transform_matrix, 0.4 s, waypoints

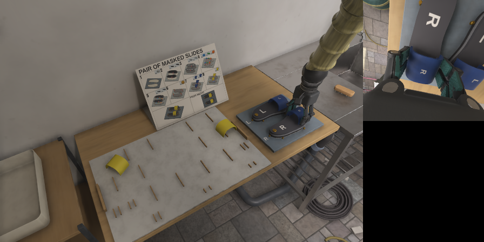R 283 -763 72, 0 -1 -100, 79 -61 0, 70. Base. Camera 392 133 853, 33 -62 -71, -91 -41 -7
matrix: 0.610 0.793 0.001 0.283 0.793 -0.610 -0.005 -0.763 -0.004 0.004 -1.000 0.072; gripper: 0.070
base: 0.000 0.000 0.000

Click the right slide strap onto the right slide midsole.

matrix: 0.603 0.798 0.005 0.283 0.798 -0.603 0.006 -0.763 0.007 0.000 -1.000 0.070; gripper: 0.061
